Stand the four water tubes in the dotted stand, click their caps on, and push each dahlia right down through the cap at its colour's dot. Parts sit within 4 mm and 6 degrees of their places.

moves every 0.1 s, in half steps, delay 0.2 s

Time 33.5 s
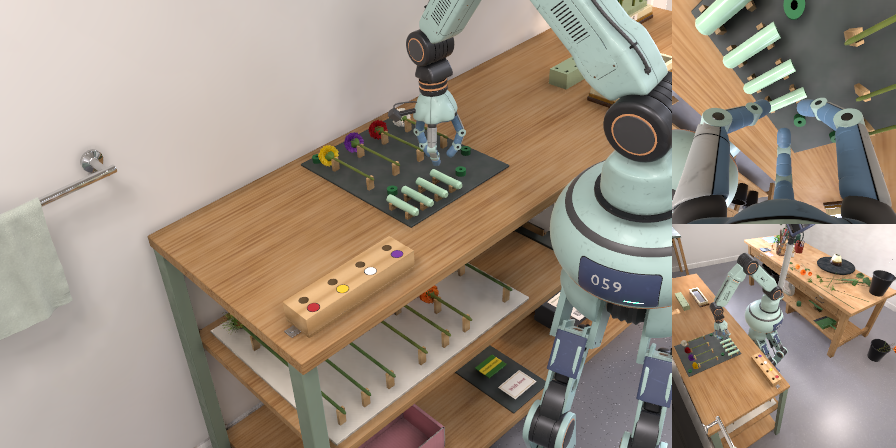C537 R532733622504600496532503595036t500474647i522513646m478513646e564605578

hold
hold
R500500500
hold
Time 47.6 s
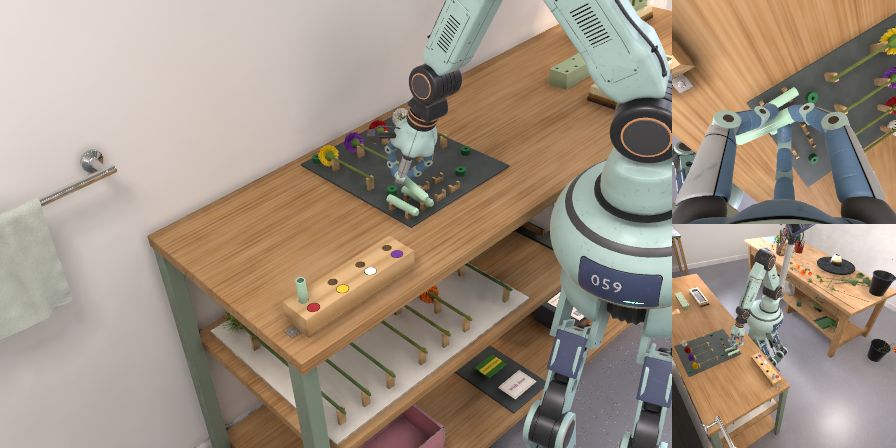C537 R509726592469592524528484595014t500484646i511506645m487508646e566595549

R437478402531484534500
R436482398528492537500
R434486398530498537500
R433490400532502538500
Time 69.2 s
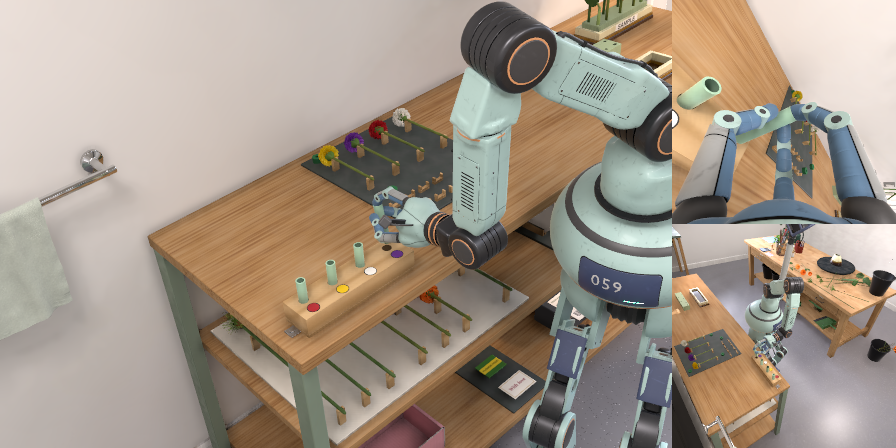C537 R497721554437522575559450564016t500484646i513508645m486508646e546621504

R500516500
R500510502i493495496m511488492
R500508502504500503500
R503512496511500508500
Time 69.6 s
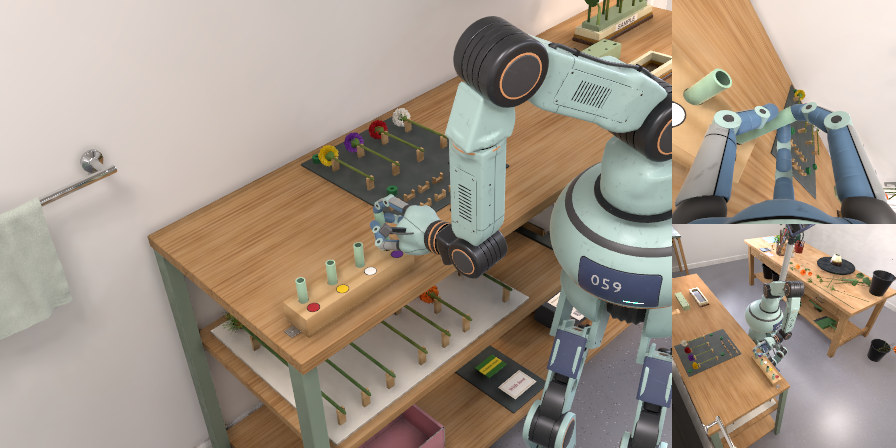C537 R497726554437521575559450563016t500484646i513508645m486508646e543626503

R506518489516500513500
R508524489518500515500
R508530489516500513500
R507526493511500508500i494496497
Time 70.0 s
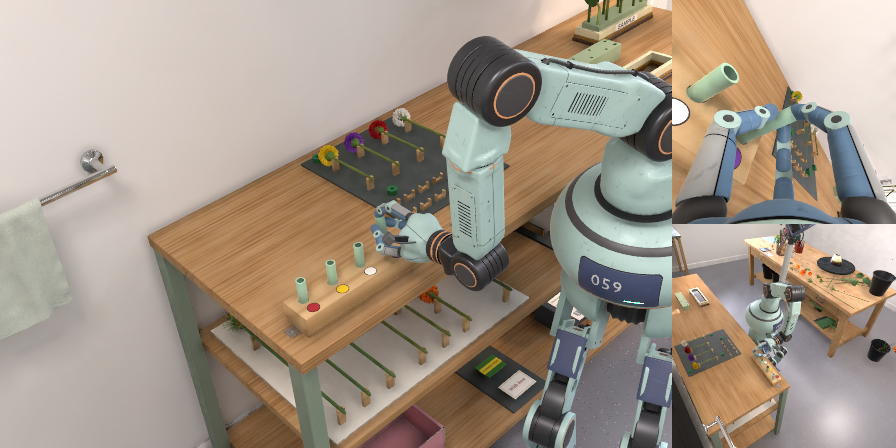C537 R498728553436513576562449560016t500483646i513507645m486508646e540634500

R505520497507498505500
R502512498
hold
hold
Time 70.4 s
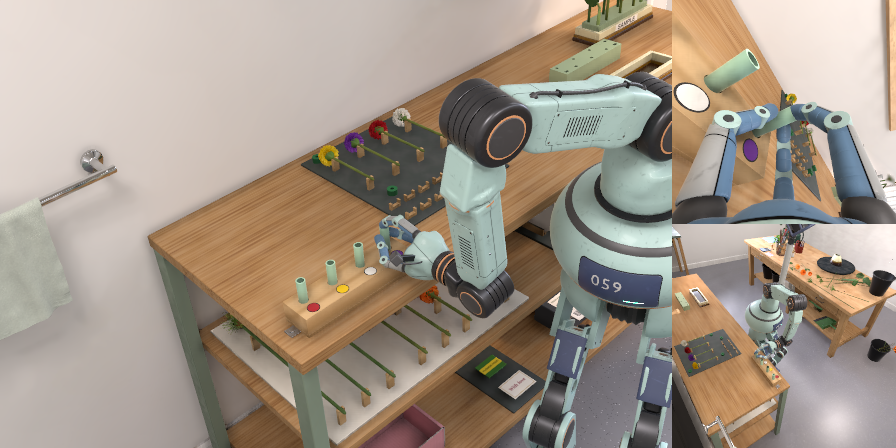C537 R499734552436501577565449556016t500483646i513507645m486508646e537646496

hold
R500498500t500506498i497498499m505494497
R500496500t500500499i499500500m501500500
R500496498t500498500i502501500m498501500
R503494496t500496500i504502500m497502500
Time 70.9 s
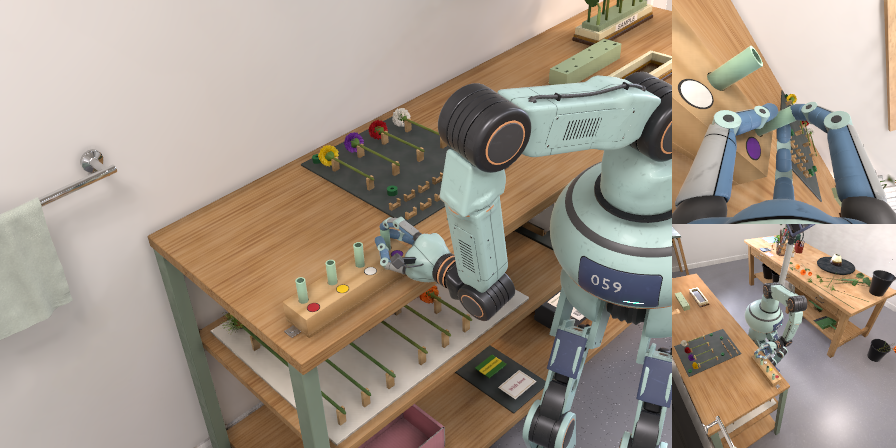C537 R499734552435501576565449556016t500483646i513507645m486508646e537647495

R510482489t500492500i508505500m493504500
R515468482498500500500t500492500i508505501m493504500
R520450479489494494500t500495500
R520438489476488488500
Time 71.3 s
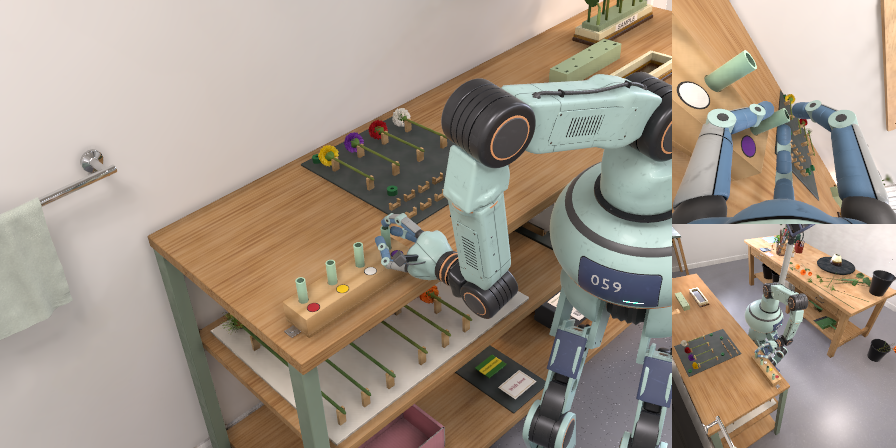C537 R501731550435501576565449556028t500476646i518511646m481511646e538645495

R515450521462492484500
R508472552455498480500
R501488567451502478500
R502496571449504477500
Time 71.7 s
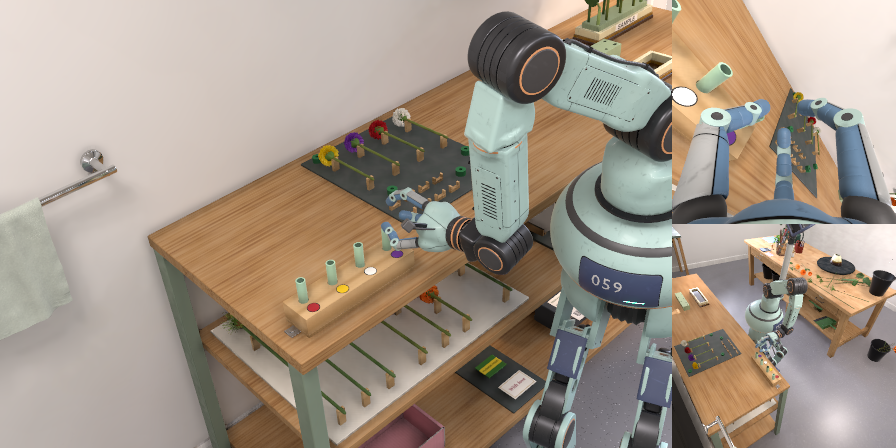C537 R504721551432524570557456570037t500473647i522513646m477513646e548623499

R503500578449504477500
R502504584449504477500
R501510591450502471500
R500514595452502470500
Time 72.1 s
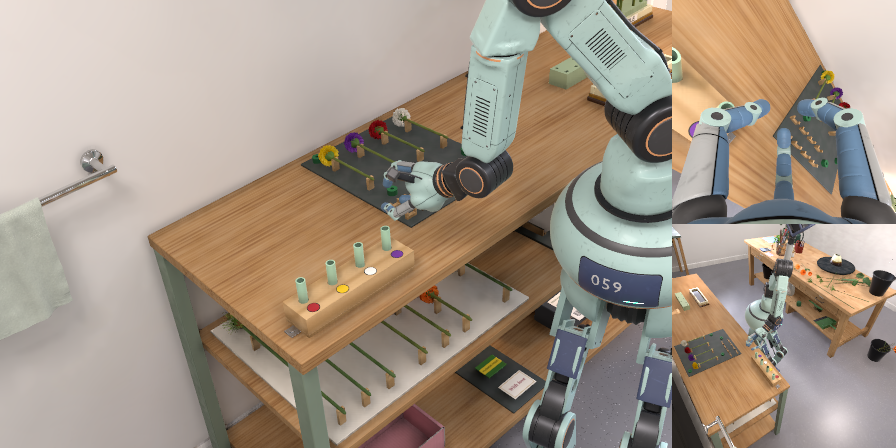C537 R504721567441558556552475582037t500473646i522513646m477513646e558602523

R501518593454510470500
R502522587456518472500
R499524579456520474500
R499528579456518474500
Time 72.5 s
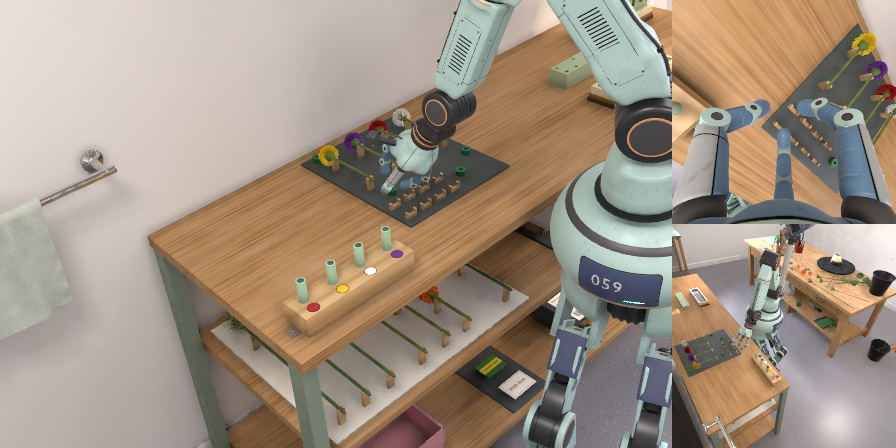C537 R505725587459585534553492584037t500473646i523513646m477513646e565595543

R499532579462502469500
R498534575469486465500
R498538571480482464500
R500540561488484472500
